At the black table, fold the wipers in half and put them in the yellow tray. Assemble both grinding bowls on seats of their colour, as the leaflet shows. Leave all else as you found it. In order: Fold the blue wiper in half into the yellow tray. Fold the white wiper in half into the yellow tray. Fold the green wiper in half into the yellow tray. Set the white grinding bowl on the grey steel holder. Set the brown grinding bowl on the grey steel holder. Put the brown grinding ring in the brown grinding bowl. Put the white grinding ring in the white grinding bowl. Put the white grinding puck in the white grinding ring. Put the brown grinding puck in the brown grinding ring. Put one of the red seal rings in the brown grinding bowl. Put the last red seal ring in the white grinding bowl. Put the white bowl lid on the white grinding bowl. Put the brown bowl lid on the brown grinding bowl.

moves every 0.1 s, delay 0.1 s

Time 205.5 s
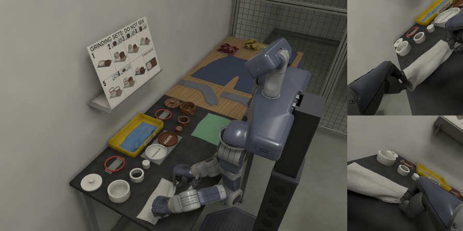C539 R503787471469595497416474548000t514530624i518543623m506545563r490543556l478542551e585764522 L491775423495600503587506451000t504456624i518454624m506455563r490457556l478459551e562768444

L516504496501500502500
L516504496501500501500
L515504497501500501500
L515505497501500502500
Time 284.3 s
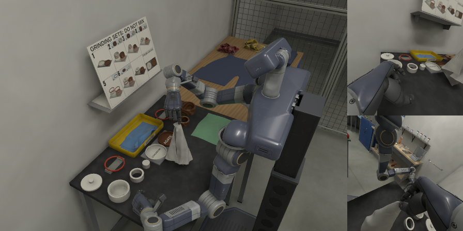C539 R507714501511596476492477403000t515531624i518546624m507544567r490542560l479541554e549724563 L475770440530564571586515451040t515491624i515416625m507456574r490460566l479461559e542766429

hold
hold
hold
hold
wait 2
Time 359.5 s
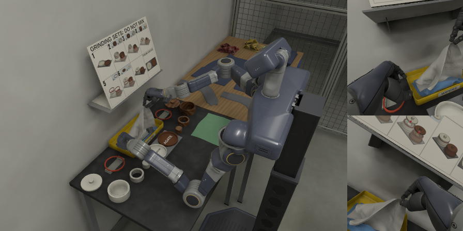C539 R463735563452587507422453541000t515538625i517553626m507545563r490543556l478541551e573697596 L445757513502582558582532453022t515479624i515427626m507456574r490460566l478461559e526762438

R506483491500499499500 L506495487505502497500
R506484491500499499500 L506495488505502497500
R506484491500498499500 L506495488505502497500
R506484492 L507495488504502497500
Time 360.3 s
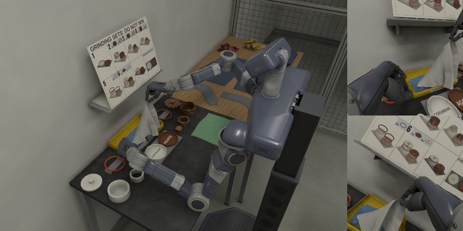C539 R468721555455589504419457539000t515538625i517553626m507545563r490543556l478541551e573686595 L451753503513573568582530452022t515479624i515427626m507456574r490460566l478461559e529763435

R506483492499498497500 L507496490504503495500
R507484492499498497500 L507497490504503495500
R507484492499498498500e501487498 L507497490504504495500
R507485491499498498500 L507497490504504496500
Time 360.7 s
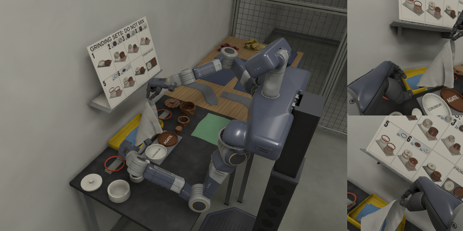C539 R470714552458591502416460536000t515538625i517553626m507545563r490543556l478541551e573681595 L454752499521567571582527450022t515479624i515427626m507456574r490460566l478461559e529763434

R507485491499498497500 L507497490505503496500
R508486492499498497500 L507498490505503495500
R509487492499498498500 L507498490504503495500
R509487491500498498500 L508498490504502495500
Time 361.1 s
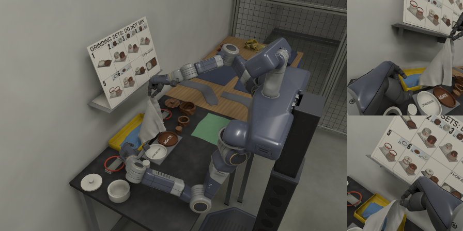C539 R473708548462592500413464534000t515538625i517553626m507545563r490543556l478541551e573676594 L457750494530560574581525447022t515479624i515427626m507456574r490460566l478461559e530763433

R510487491500498498500 L508499490504502495500
R511488491499498498500 L508499491505503495500
R511488491499498498500e503491499 L508499491505503495500
R512489490499497498500 L508499491504503496500
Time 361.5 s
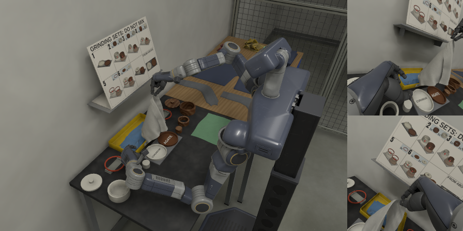C539 R477703544464593498411467532000t515538625i517553626m507545563r490543556l478541551e574673593 L460750490537552577581522446022t515479624i515427626m507456574r490460566l478461559e531764432

R512489490499497498500e500501500 L508499491504503496500
R513490491499498498500e496508500 L508500491505502495500
R513490490499497497500e497505500 L508500491505502494500
R513490490500497498500 L508500491504503495500
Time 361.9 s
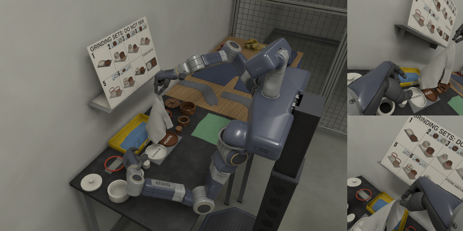C539 R482698539467594495409470529000t515538625i517553626m507545563r490543556l478541551e574673593 L463749486543544579581520445022t515479624i515427626m507456574r490460566l478461559e533764432

R513491491500497498500 L508500492504503496500
R512493492499498498500 L507500493504502496500
R509495494499499499500 L505500495503502497500
R506496496500499499500e497504500 L504500497
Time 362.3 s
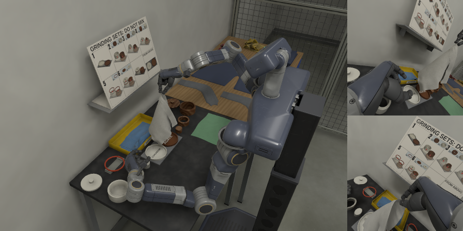C539 R488695535471595494407473525000t515538625i517553626m507545563r490543556l478541551e575672593 L466749483549535580580518443022t515479624i515427626m507456574r490460566l478461559e534765432

R504498498e496506500 L502499499501500499500
hold
hold
hold
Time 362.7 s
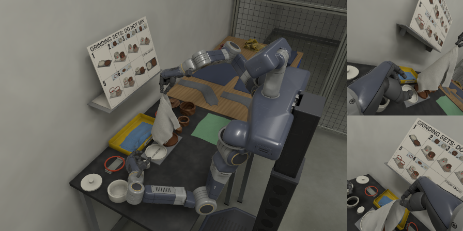C539 R489694534472596493407474524000t515538625i517553626m507545563r490543556l478541551e574673593 L467749482550533580580518443022t515479624i515427626m507456574r490460566l478461559e534765432

hold
hold
R502499500
hold
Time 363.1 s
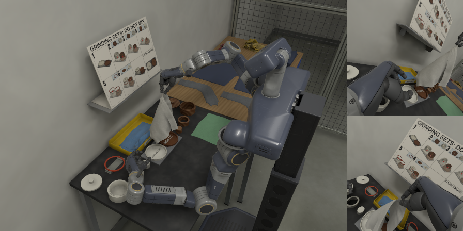C539 R489694534472596493407474524000t515538625i517553626m507545563r490543556l478541551e574673593 L467749482550533580580518443022t515479624i515427626m507456574r490460566l478461559e534765432

hold
hold
R501499500
hold
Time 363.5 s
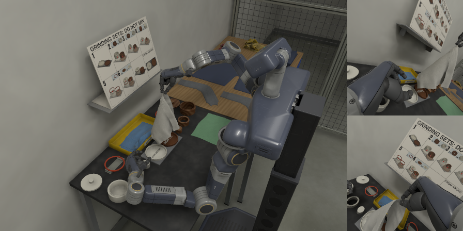C539 R489694534472596493407474524000t515538625i517553626m507545563r490543556l478541551e574673593 L467749482550533580580518443022t515479624i515427626m507456574r490460566l478461559e534765432

hold
hold
hold
hold
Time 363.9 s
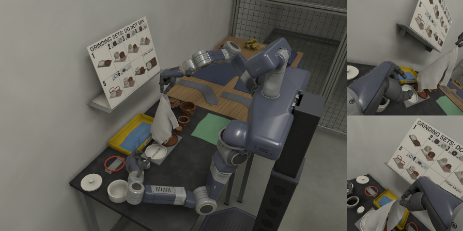C539 R489694534472596493407474524000t515538625i517553626m507545563r490543556l478541551e574673593 L467749482550533580580518443022t515479624i515427626m507456574r490460566l478461559e534765432

hold
hold
hold
hold
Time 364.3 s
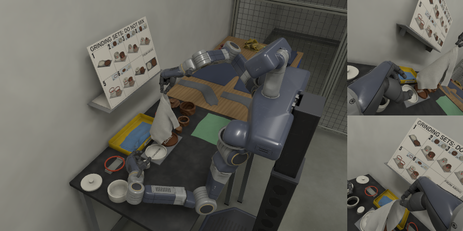C539 R489694534472596493407474524000t515538625i517553626m507545563r490543556l478541551e574673593 L467749482550533580580518443022t515479624i515427626m507456574r490460566l478461559e534765432

hold
hold
hold
hold
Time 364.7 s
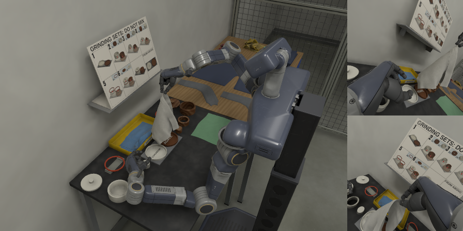C539 R489694534472596493407474524000t515538625i517553626m507545563r490543556l478541551e574673593 L467749482550533580580518443022t515479624i515427626m507456574r490460566l478461559e534765432

hold
hold
hold
hold
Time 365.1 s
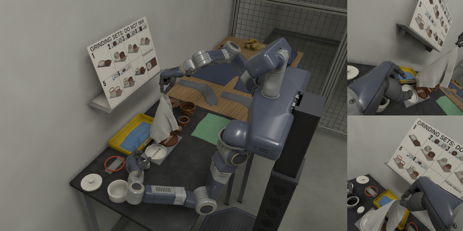C539 R489694534472596493407474524000t515538625i517553626m507545563r490543556l478541551e574673593 L467749482550533580580518443022t515479624i515427626m507456574r490460566l478461559e534765432

hold
hold
hold
hold
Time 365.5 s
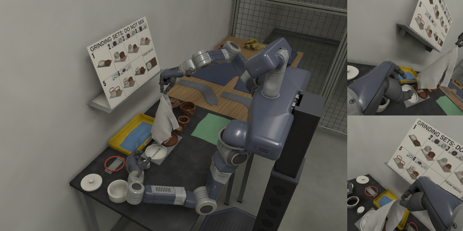C539 R489694534472596493407474524000t515538625i517553626m507545563r490543556l478541551e574673593 L467749482550533580580518443022t515479624i515427626m507456574r490460566l478461559e534765432

hold
hold
hold
hold
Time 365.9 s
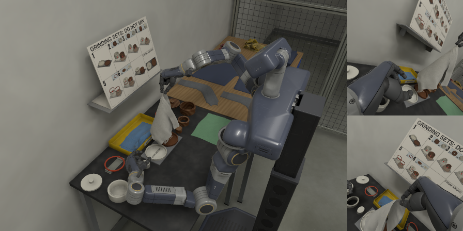C539 R489694534472596493407474524000t515538625i517553626m507545563r490543556l478541551e574673593 L467749482550533580580518443022t515479624i515427626m507456574r490460566l478461559e534765432

hold
hold
hold
hold
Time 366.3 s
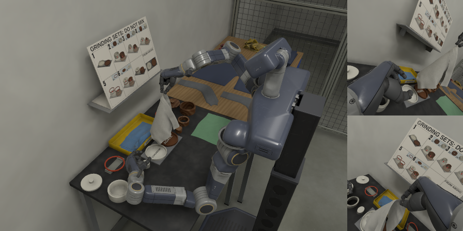C539 R489694534472596493407474524000t515538625i517553626m507545563r490543556l478541551e574673593 L467749482550533580580518443022t515479624i515427626m507456574r490460566l478461559e534765432

hold
hold
hold
hold
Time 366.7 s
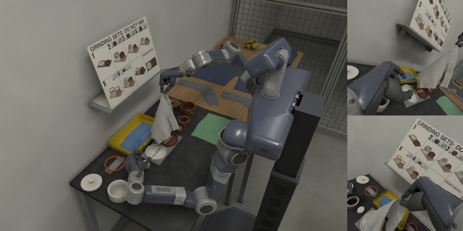C539 R489694534472596493407474524000t515538625i517553626m507545563r490543556l478541551e574673593 L467749482550533580580518443022t515479624i515427626m507456574r490460566l478461559e534765432

hold
R503497499500498500500 L502499499501501499500t500504500i500496500
R504494498500496500500 L504500499502502498500
R504492496499495501500 L505500499503503496500
R505490495499494501500 L505500499504504495500
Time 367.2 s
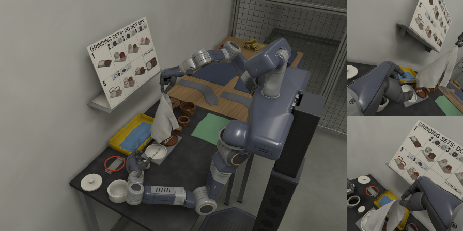C539 R490693534472596493406474522000t515538625i517553626m507545563r490543556l478541551e574673593 L468749482552531580579517442027t515482624i515424626m507456574r490460566l478461559e534765432

R506488494500493500500 L506500499505504495500
R506488493500492500500 L507501499505504494500
R506488493500492500500t501514495 L507501500505504494500
R506488494500492500500 L507500500505504494500
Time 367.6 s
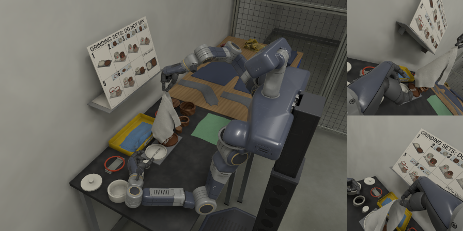C539 R492688531472595489404474512000t515538625i517553626m507545563r490543556l478541551e575674594 L470749481559521578577515438028t515483624i515423626m507456574r490460566l478461559e534765432

R506488494500492500500 L507500500505504493500
R507488493500492500500 L507500501505504493500
R507488493500492500500 L508501501505504494500
R506488493500492500500e500499500 L508501501505504494500
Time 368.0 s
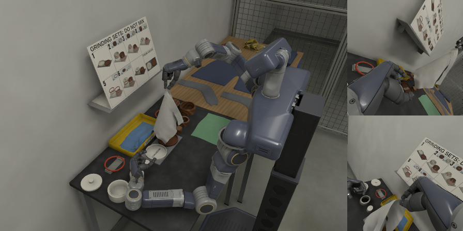C539 R494683528474596486403474500000t515538625i517553626m507545563r490543556l478541551e575674594 L473749482565508576575512435028t515483624i515423626m507456574r490460566l478461559e534765432

R506488493499491500500 L507501501504504493500
R507488493499491500500 L508501501504504493500
R507489493500492500500 L508501502505504494500
R507490493500492500500 L507500502505504494500
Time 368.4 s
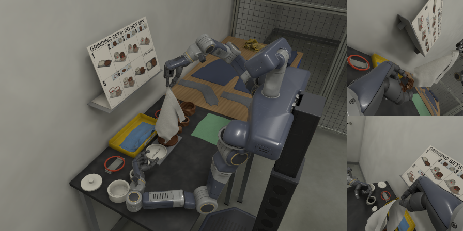C539 R496678525476595482404474487000t515538625i517553626m507545563r490543556l478541551e574674594 L476749482569496572572509431028t515483624i515423626m507456574r490460566l478461559e536765433

R506489493500492500500 L508500502504504493500
R506489493500491500500 L508501502504504493500
R507489493500491500500 L508501502504504493500
R507490493500492500500 L509501503504504493500
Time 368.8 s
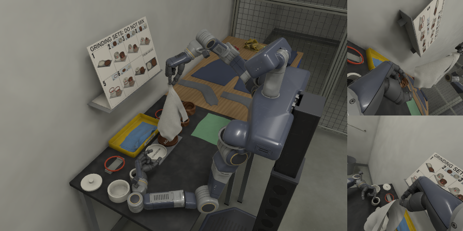C539 R499673522479596479407474475000t515538625i517553626m507545563r490543556l478541551e572675593 L479749483573484567568507427028t515483624i515423626m507456574r490460566l478461559e537766434

R507490493500492500500 L509501504504504493500
R507490493500491500500e496499497 L509501504504504493500
R507490492500491500500 L509500504504504493500
R507490492500491500500 L510500504504504493500
